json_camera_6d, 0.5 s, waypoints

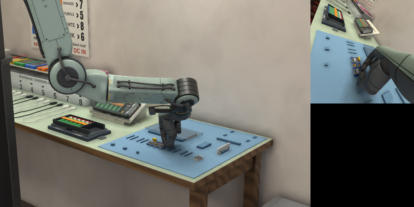R 39 136 1654, -3 93 37, -20 -37 91, 0, tips 23 44 127, 25 69 131, 8 54 76, -14 52 67. Camera 596, 0 -96 -28
{"arm": {"position": [0.039, 0.136, 1.654], "rotation": [-0.979, 0.048, -0.196, -0.200, -0.370, 0.907], "gripper": 0.000, "thumb": [0.023, 0.044, 0.127], "index": [0.025, 0.069, 0.131], "middle": [0.008, 0.054, 0.076], "ring": [-0.014, 0.052, 0.067]}}

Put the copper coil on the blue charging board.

{"arm": {"position": [0.037, 0.136, 1.656], "rotation": [-0.979, 0.046, -0.196, -0.199, -0.369, 0.908], "gripper": 0.000, "thumb": [0.025, 0.062, 0.119], "index": [0.028, 0.051, 0.120], "middle": [0.008, 0.054, 0.076], "ring": [-0.014, 0.052, 0.067]}}
